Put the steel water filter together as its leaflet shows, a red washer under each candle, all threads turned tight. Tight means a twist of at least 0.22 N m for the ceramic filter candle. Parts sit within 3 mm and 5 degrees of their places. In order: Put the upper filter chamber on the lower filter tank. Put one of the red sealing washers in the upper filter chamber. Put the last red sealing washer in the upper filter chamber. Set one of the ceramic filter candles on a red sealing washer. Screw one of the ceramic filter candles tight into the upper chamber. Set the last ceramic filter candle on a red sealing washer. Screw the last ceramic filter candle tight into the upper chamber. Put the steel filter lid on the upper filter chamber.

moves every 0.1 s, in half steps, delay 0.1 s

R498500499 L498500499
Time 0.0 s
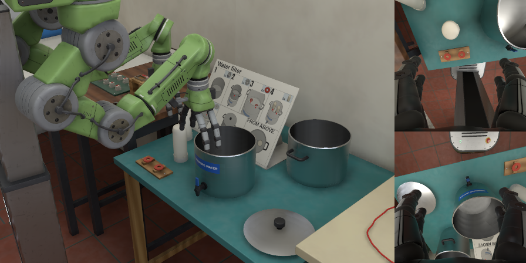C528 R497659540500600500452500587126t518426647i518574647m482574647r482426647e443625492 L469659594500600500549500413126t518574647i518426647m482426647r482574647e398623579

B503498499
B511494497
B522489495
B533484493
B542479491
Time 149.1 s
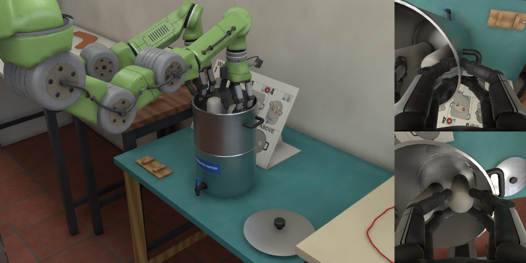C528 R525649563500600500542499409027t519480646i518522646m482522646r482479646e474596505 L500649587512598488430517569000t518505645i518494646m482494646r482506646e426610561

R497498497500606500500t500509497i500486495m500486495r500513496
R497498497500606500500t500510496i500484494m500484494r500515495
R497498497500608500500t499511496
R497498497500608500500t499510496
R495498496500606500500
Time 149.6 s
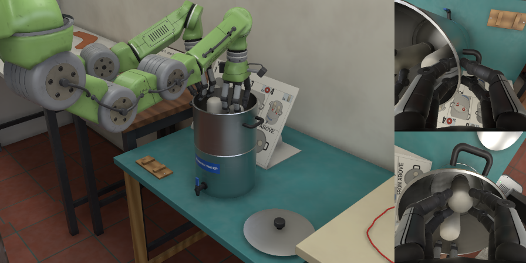C528 R525649563499600500447499415025t519481646i518522646m482521646r482479646e475601506 L500649587512598488430517569000t518505645i518494646m482494646r482506646e426610561

R495498496500606500500
R495498496500606500500
R497498497500606500500t500511496i500483494m500483494r500516494
R497498497498606499500
R497498497498606499500
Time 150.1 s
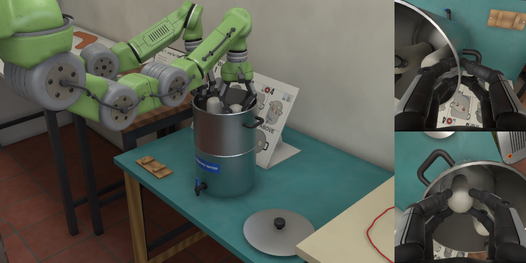C528 R525649563500600500400500499025t519481646i518522646m482521646r482479646e475605506 L500649587512598488430517569000t518505645i518494646m482494646r482506646e426610561

R497498497500606500500
R497498497500606500500
R497498497500606500500
R497498497500606500500
R497498497500608500500t499510496i500485494m500485494r500515494
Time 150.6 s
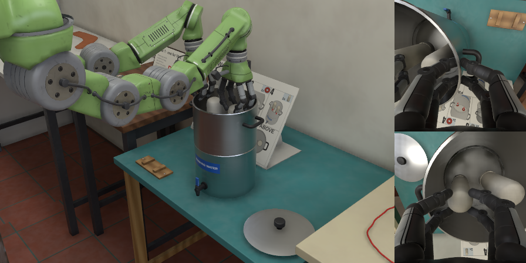C528 R525649563500600500445500583025t519481646i518521646m482521646r482479646e476608507 L500649587512598488430517569000t518505645i518494646m482494646r482506646e426610561

R495498496500608500500
R495498496500606500500
R497498497502604501500
R495498496502594501500t499511496i500483494m500483494r500517494
R495498496500582500500
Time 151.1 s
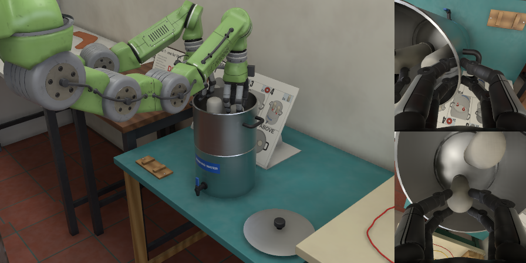C528 R525649563500600500539500592025t519481646i518521646m482521646r482479646e476610507 L500649587512598488430517569000t518505645i518494646m482494646r482506646e426610561

R497498497500566500500t499512496i500481493m500481493r500519493
R495498496500552500500 Lt500471480i500545460m500546458r500458468
R495498496500540500500i500482493m500482493
R495498496502530501500
R495498496502518501500
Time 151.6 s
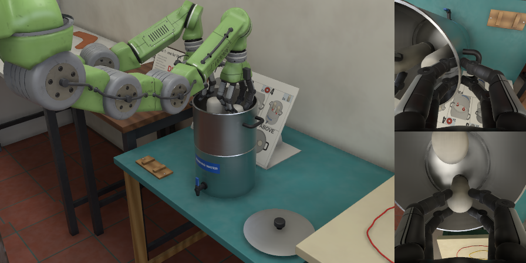C528 R525649563501600500579500561025t519481646i518521646m482521646r482479646e476611507 L500649587512598488430517569000t518505645i518494646m482495646r482506646e426610561

Ri500483494m500483494r500518494
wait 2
R497496497t500509497i500485495m500485495r500515495 Lt500484492i500527484m500527483r500476487
R497494497t500502499i500494498m500494498r500506498 L497494497t500501500i500501500m500501500r500499500
R497492497t500494500i500504500m500504500r500497500 L497492497i500499500m500499500r500501500
R495490496t499492501i500507501m500507501r500493501 L497490497t500501500i500499500m500499500
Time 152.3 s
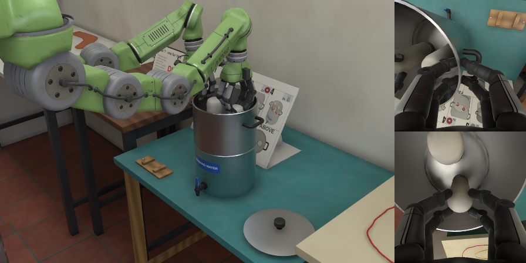C528 R525649563500600500582500557025t519480646i518521646m482521646r482479646e476611507 L500649587512598488430517569000t518506646i518494646m482494646r482507646e426610561

R495486496t499492501i500509501m500509501r500492501 L494476499t500501499i500499499m500499499r500500499
R495484496t500495501i500506501m500506501r500494501 L491460505t500501499i500498499m500498499r500501499
R498472495t500499500i500502500m500502500r500498500 L480448520505498504500t500509500i500491499m500490499r500509499
R499460493 L469446536509496510500t500509501i500489499m500488499r500511500
R508450477 L462464547511496514500t500508501i500491500m500491500
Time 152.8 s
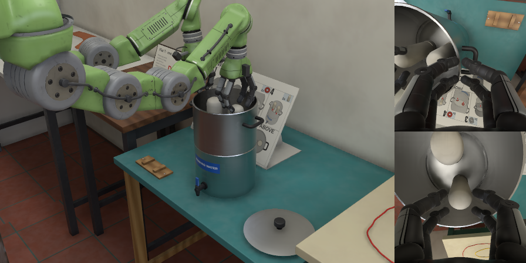C528 R525645563500600501583499556041t518471647i518528647m482528647r482471647e477609508 L498641589511599489429516569005t518511645i518490646m482490646r482510646e426604561

R518446460 L458482551513496515500i500496501
R532464433 L464492543512496512500
R541488411 L473494532509496508500t500501500
R546516405500502500500 L484496517507498505500
R545538408
